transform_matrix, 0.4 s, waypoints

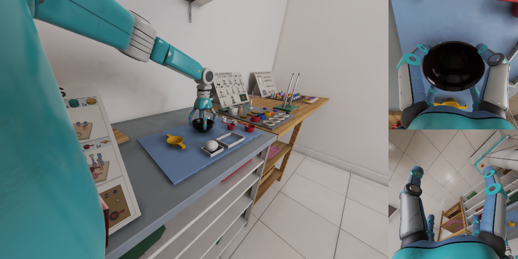R 411 -388 349, 0 0 -100, 1 100 0, 126, tips 0 -73 123, 72 0 123, 0 72 123, -72 0 123. L 551 500 50, 0 0 -100, 83 -55 0, 101, tips 0 59 124, 57 0 123, 0 -55 123, -57 0 124. Base. Head 50 25. Camera 136 71 291, 58 69 -42, 76 -64 0
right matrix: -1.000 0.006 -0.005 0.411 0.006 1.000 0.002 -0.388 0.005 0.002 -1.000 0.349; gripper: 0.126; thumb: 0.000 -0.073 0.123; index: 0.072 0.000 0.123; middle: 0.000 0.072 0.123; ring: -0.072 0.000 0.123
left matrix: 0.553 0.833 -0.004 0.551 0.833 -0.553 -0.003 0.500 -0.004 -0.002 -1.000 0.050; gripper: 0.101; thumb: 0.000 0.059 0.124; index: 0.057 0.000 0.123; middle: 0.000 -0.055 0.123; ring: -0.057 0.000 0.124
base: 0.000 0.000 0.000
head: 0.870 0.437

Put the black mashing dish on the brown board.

right matrix: -1.000 0.006 -0.005 0.411 0.006 1.000 0.002 -0.389 0.005 0.002 -1.000 0.350
left matrix: 0.560 0.828 0.007 0.514 0.828 -0.560 -0.001 0.518 0.003 0.006 -1.000 0.099; gripper: 0.085; thumb: 0.000 0.044 0.125; index: 0.029 0.000 0.121; middle: 0.000 -0.029 0.121; ring: -0.029 0.000 0.122
